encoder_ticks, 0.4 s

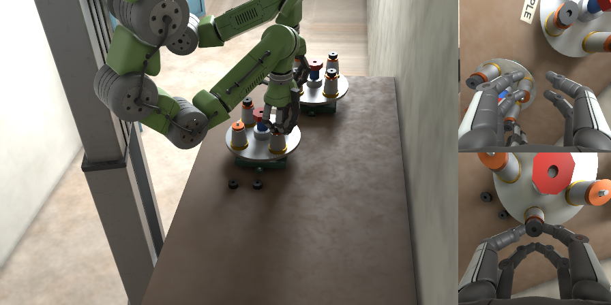R joints -31 -32 59 88 116 153 103, 349 -35 146, 0 0 -100, 72 69 0, 20, tips 17 -18 146, 18 18 145, -18 6 145, -18 -4 145. L joints -10 -40 78 75 118 150 -48, 397 144 178, 0 0 -100, 100 8 0, 33, tips 18 24 147, 18 -25 147, -18 -24 147, -18 24 146. Torso joints 832. Base. Camera 200 -1133 960, 0 78 -63, 99 -7 -8
1694,1688,2717,3046,3363,3790,3218,20,17,-18,146,18,18,145,-18,6,145,-18,-4,145,1938,1599,2938,2901,3388,3758,1503,33,18,24,147,18,-25,147,-18,-24,147,-18,24,146,832,0,0,2048

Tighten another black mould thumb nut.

1694,1681,2725,3035,3383,3767,3232,25,17,-21,145,18,20,145,-18,8,145,-18,-7,145,1938,1603,2926,2905,3395,3751,1509,33,18,24,146,18,-25,147,-18,-24,147,-18,24,147,836,0,0,2048
